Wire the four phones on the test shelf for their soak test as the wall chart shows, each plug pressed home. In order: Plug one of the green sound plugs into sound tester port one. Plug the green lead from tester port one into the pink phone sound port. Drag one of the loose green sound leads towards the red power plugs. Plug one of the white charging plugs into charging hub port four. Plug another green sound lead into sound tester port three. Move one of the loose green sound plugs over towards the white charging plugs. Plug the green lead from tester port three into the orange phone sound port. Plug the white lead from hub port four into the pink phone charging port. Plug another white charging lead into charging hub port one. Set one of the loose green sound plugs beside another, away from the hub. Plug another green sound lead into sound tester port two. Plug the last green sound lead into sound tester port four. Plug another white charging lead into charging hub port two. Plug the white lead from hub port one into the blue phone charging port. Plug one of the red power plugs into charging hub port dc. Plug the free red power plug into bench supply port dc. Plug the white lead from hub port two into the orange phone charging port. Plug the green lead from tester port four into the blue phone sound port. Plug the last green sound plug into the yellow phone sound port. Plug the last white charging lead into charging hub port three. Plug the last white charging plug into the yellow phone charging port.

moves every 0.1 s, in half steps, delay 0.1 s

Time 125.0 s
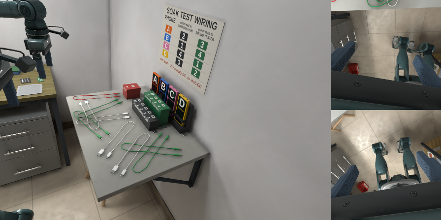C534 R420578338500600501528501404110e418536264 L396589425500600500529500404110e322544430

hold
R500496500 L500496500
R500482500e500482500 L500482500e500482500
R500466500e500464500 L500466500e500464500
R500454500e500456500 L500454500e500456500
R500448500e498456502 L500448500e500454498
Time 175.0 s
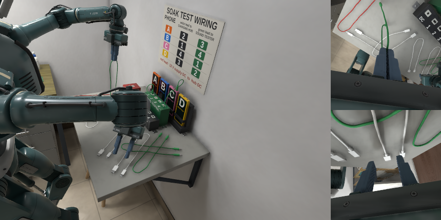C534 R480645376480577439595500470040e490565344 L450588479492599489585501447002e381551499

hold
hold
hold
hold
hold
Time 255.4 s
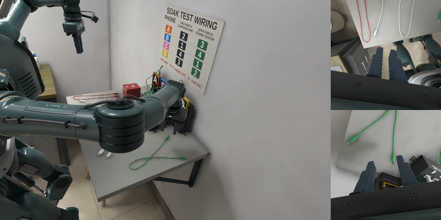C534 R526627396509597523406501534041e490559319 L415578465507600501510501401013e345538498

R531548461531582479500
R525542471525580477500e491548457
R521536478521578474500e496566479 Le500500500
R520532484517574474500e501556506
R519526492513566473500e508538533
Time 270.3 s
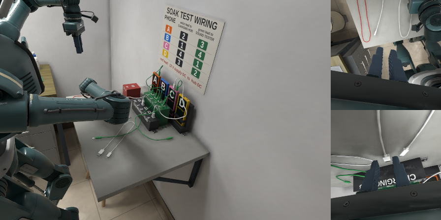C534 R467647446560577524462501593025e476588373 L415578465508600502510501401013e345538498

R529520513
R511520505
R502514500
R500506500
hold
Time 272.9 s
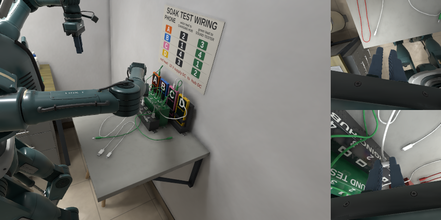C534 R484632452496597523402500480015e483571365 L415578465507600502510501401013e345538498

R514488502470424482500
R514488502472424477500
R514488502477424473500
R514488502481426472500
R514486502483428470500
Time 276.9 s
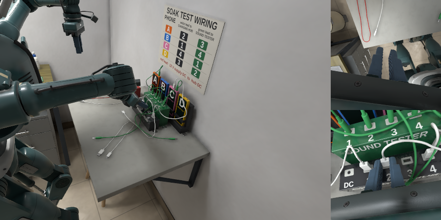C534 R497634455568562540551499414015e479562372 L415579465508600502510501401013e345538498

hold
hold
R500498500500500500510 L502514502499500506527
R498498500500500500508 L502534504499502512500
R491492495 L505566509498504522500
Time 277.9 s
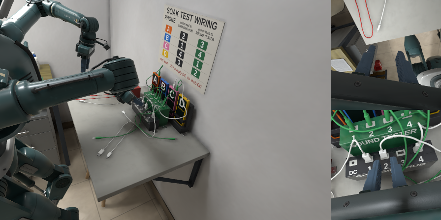C534 R489626448565565540552499415014e481555367 L416605469478597500505501400040e360541500

R475434399486488521500 L504620517502508538500e597562497
R480436395484486520500 L502616516501510540500e593574492
R484438394484486520500 L496600514502508538500
R484438392484486520500 L493580507502508532500
R484440390484486520500 L492556503502506520500
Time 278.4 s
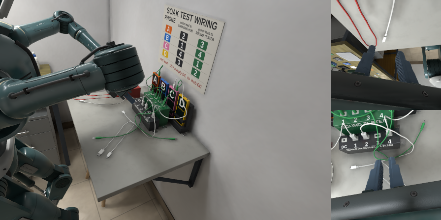C534 R482608422548580537562499421013e485538337 L417637473443582503496501400040e386557498

R484438392482486520500 L492534501
R484438392480486518500 L494514501500500500500
R482438391480486518500
R484438392480484520500 L500500500
R484438394477482522500
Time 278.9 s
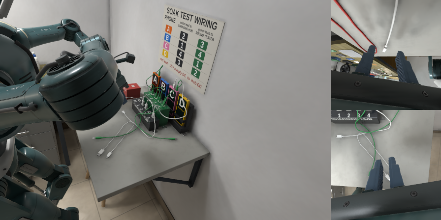C534 R477591392528592528572499430013e479536304 L415645474436577505494501400040e391563496

R484446408473480523500
R488456426471480521500
R493472453476484517500e493492495
R499486478483490512500
R499496492
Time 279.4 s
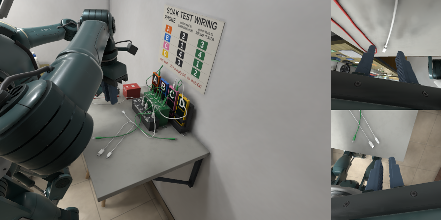C534 R473578370507599511583501444013e474539291 L415645474436577505494501400040e391563496

R500500498496498502500
hold
hold
R500500500 L482504502508502499467
L465506504516504500500
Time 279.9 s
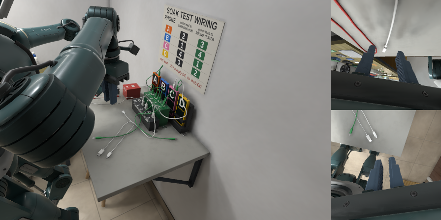C534 R473578369504600506584500446013e474538292 L415645474436577505494501400040e391563496

L457506503518504500500
L461506504516504498500e477506511
L475510503514502500500e485516508
L492512501510500499500
L500510500506500501500
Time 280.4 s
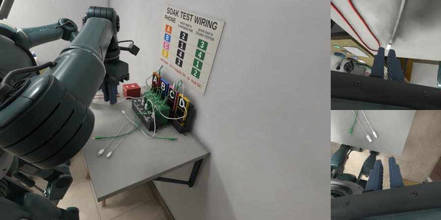C534 R473578369504600507584500446013e474538292 L406647475438576519491516402003e387564498

L500508498
L500506496
L499504494
L499504494
L499504492
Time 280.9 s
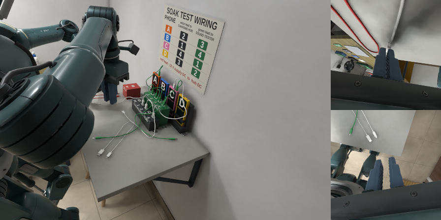C534 R473578369504600507584500446013e474538292 L406649474437575521490519402003e388565498

L499504490
L499506492
L499508494496500500500
L499508494490500501500
L500508498482500500500
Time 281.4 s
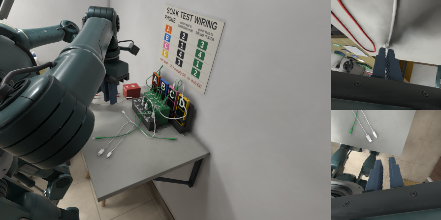C534 R473578369504600507584500446013e474538292 L406649472437575520490518402004e389565497

L500506500474500501500
L500500500468500502500
L500500500468500502500
L502500502480500502500
L500502504496500500495
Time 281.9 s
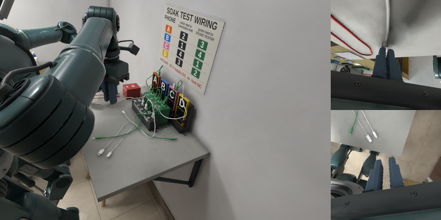C534 R473578369504600507584500446013e474538292 L406650472436577502490494401003e384568500

L500502502514500498500
L498502500528500497500
L498502498534500498500
L500502500532500498500e532488485
L499502506518500498500
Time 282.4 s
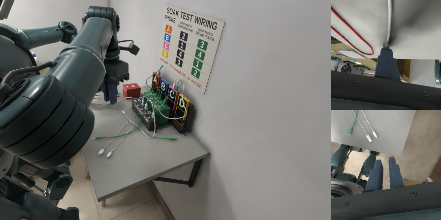C534 R473578369504600507584500446013e474538292 L406650472437576513490508401000e387567499

L501500510504500498513
L501500510492500501500
L501502506482500502500
L500504500472500501500
L500504500466500502500
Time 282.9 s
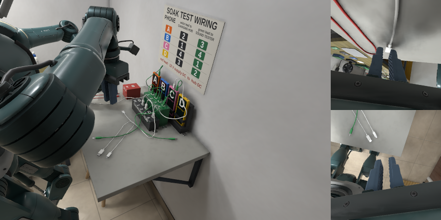C534 R473578369504600507584500446013e474537292 L406650474437576514490510401013e387566499

L500502502466500502500
L500502500468500502500
L500500498478500501500
L501500494490500501500
L501500492
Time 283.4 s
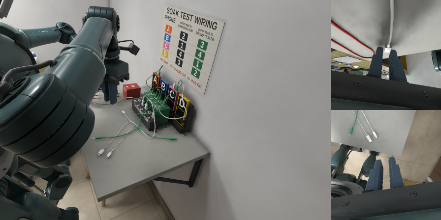C534 R473578369504600507584500446013e474537292 L406650474435576493490482402013e381569501

L499500494
L498502496510500499500
L500506496522500499500
L500508498527500497500
L500508498527500497500
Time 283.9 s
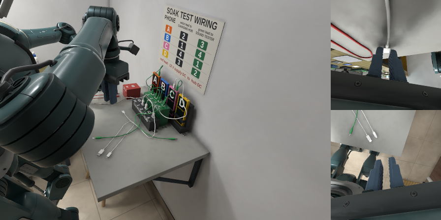C534 R473578369504600507584500446013e474537292 L406651472435576498490489401013e383569500

L500506500516500500500
L500504500
hold
L500504500500500500487
hold
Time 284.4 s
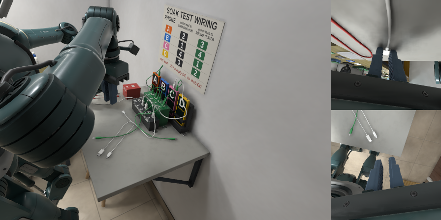C534 R473578369504600507584500446013e474537292 L406652472436577507490501400013e386568499

hold
hold
hold
hold
L498486502
L500464500e492474503
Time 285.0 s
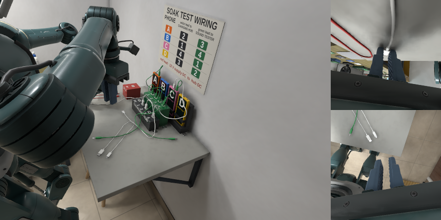C534 R473578369504600507584500446013e474537292 L406652472436576508490502401011e386568499

L518434500500492496500e485458504
L542416505499484488500e484452502
L576418507499480474500
L604430508501478460500
L620440508503476454500
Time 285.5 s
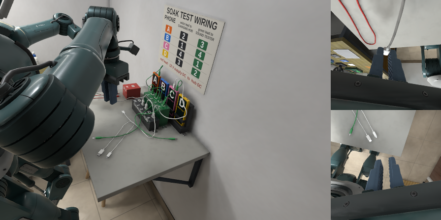C534 R473578369504600507584500446013e474538292 L418633473448585501502502400011e382558500

L626444508503476452500
L628448508507478455500e520472486
L630448511509480455500
L630448509511480455500
L632448509513480453500
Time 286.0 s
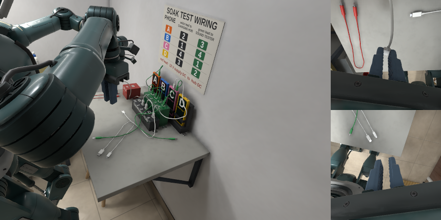C534 R473578369504600507584500446013e474538292 L453618475489599499524502403011e386551497

L632448509515480453500
L632448511517482454500e542478469
L632450511520482452500e544478465
L630450511522480450500
L628454510526480447500
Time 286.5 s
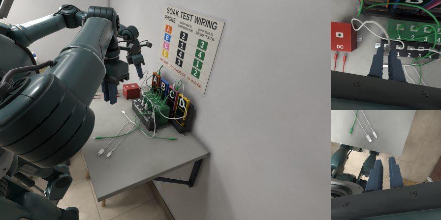C534 R473578369504600506584500446013e474538292 L488603477531594515542501409011e397546489

L620462510530482447500
L597482511530488451500
L571502510525496459500
L541518509515500474500
L521526506
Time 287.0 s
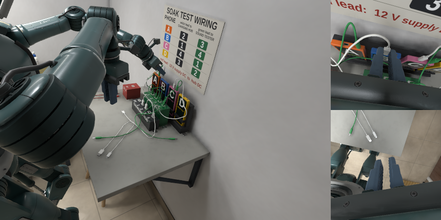C534 R473578369504600506584500446013e474538292 L514597479563567539552500414011e408546480

L508520503
hold
hold
hold
L498506500502500498500
L496512500
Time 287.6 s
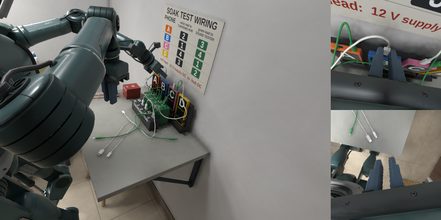C534 R473578369504600507584500446013e474538292 L516600480565565539552500414011e409548479

L498514500502500498500
L500510500
L502506500
L502504502
L504504502
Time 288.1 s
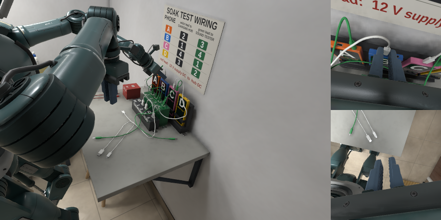C534 R473578369504600507584500446013e474538292 L516602480566563540552501414011e409549480

hold
L506504505
hold
hold
L504506502
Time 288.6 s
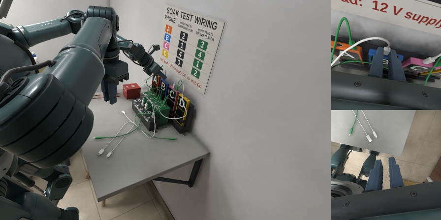C534 R473578369504600507584500446013e474538292 L516602480566564540552501414011e410549479

L504508502
L502510502
L502512502
L504514502
L504514502
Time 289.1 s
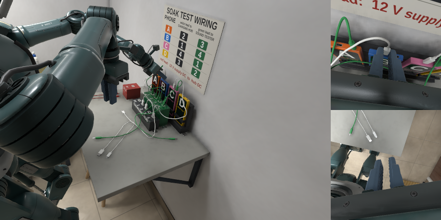C534 R473578369504600507584500446013e474538292 L516603480566563541552501414011e410549480

hold
hold
L504520502
L504524504
L504532504
L504536504
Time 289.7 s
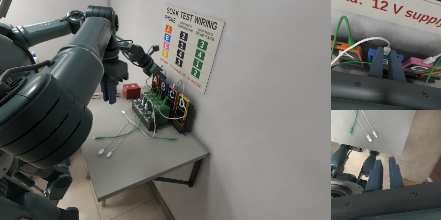C534 R473578369504600507584500446013e474538292 L516603480567562541552501414011e410550480

L506536505
L506528505
L504518504
L502508502
L500502502
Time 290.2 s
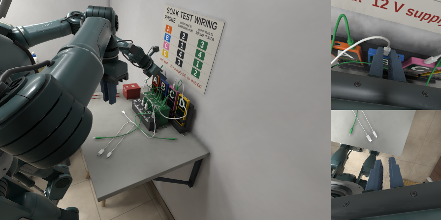C534 R473578369504600507584500446013e474538292 L516604480567562541552501414011e410551480

L500498500
hold
L500496500
hold
hold
L500498500500500500510
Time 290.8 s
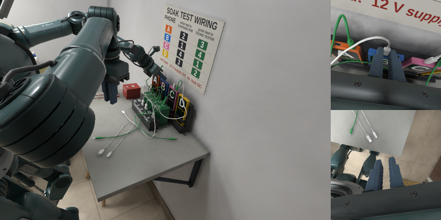C534 R473578369504600507584500446013e474538292 L516604480566564540552501414011e410550480

L498498500500500500508
L489492493
L475484487
L452474482495492506500
L428472480490480515521
